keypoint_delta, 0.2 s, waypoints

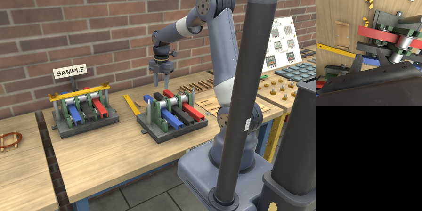R 14 481 1039, 0 100 0, 86 0 -51, 44. Base. Camera 633, 0 50 87, 100 0 0

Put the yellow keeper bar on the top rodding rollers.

R438525543496499480502500518 B500500500
